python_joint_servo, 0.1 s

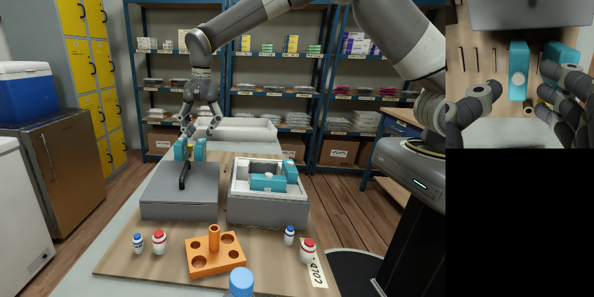R joints 18 40 -10 76 -13 74 -41, 665 -261 166, 3 0 -100, 99 -14 3, 42, tips 0 -34 176, 30 31 178, 0 32 178, -30 31 179. Torso joints 616. Base. Camera 620 499 418, -4 -92 -39, -100 4 2
arm.servo_j([0.306, 0.705, -0.166, 1.324, -0.224, 1.284, -0.709])
arm.gripper.move(0.042)
arm.move_thumb(0.000, -0.034, 0.176)
arm.move_index(0.030, 0.031, 0.178)
arm.move_middle(0.000, 0.032, 0.178)
arm.move_ring(-0.030, 0.031, 0.179)
torso.move(0.616)
base.move(0.000, 0.000, 0.000)

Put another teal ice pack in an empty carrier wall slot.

arm.servo_j([0.307, 0.725, -0.161, 1.348, -0.203, 1.230, -0.692])
arm.gripper.move(0.031)
arm.move_thumb(0.000, -0.029, 0.176)
arm.move_index(0.030, 0.025, 0.178)
arm.move_middle(0.000, 0.026, 0.178)
arm.move_ring(-0.030, 0.025, 0.179)
